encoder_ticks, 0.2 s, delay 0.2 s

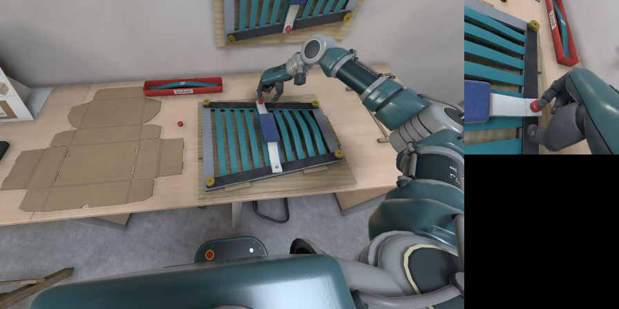R joints 69 51 -69 80 99 -62 -39, 612 -192 65, 0 0 -100, 49 87 0, 16, tips 15 25 124, 15 68 125, 6 44 74, -10 40 66, -22 40 59. Torso joints 598. Base. Head -6 60. Camera 120 -11 533, 49 -5 -87, -10 -100 0
2835,2624,1262,2962,3169,1344,1607,16,15,25,124,15,68,125,6,44,74,-10,40,66,-22,40,59,598,0,0,2048,1983,2733

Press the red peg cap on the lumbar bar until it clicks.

2822,2621,1262,2954,3167,1354,1598,16,15,25,124,15,68,125,6,44,73,-10,40,66,-22,40,60,598,0,0,2048,1983,2733
